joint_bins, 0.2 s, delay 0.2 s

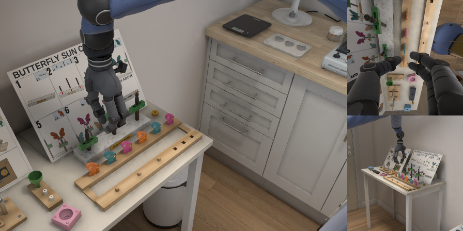R joints 110 -4 -113 83 -69 25 -20, 750 214 184, -5 -1 -100, -96 -29 5, 19, tips 0 -21 176, 15 21 178, -15 20 178. Torso joints 735. Base. Camera 10 489 844, 65 -43 -63, -52 -85 6

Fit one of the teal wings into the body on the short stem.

120 127 125 126 131 122 129 30 128 126 129 128 128 128 128 131 129 128 128 128 128
